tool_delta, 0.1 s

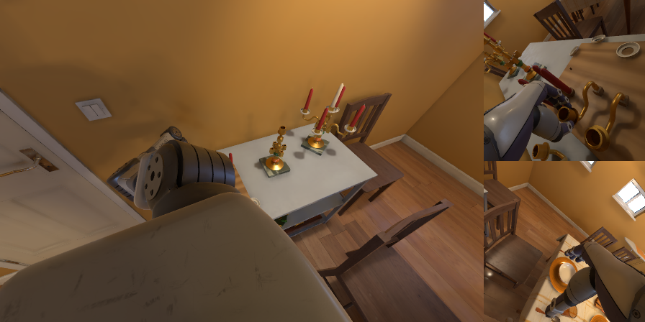R 557 279 -260, 0 100 0, 92 0 40, 96, tips 15 -12 123, 21 106 124, 4 106 125, -13 107 122, -28 104 102. L -213 712 544, 0 100 -2, -99 0 15, 21, tips 14 -29 124, 24 -64 126, 5 -65 125, -10 -40 61, -21 -40 55. Base. Head 66 50. Camera 1600, 0 77 64, 100 0 0

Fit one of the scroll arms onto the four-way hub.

R500500500 L498500476500500500484t505463483i496522492m500518492r500500498l500500498 B500500500 E500500
